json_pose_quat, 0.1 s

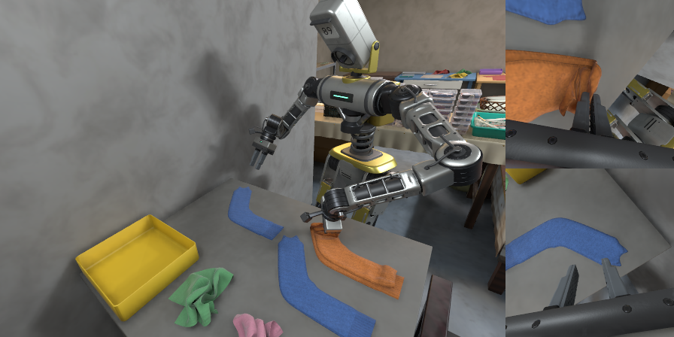R 423 -176 145, 57 5 -82, 9 -100 0, 36. L 355 215 53, -29 -47 -83, -43 -71 55, 4. Base. Camera 850 722 637, -37 -81 -45, -89 46 -8
{"right": {"position": [0.423, -0.176, 0.145], "rotation": [0.013, -0.953, -0.043, -0.300], "gripper": 0.036}, "left": {"position": [0.355, 0.215, 0.053], "rotation": [0.277, 0.922, -0.258, -0.079], "gripper": 0.004}, "base": [0.000, 0.000, 0.000]}

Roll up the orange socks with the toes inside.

{"left": {"position": [0.362, 0.229, 0.046], "rotation": [0.334, 0.903, -0.253, -0.093], "gripper": 0.005}}
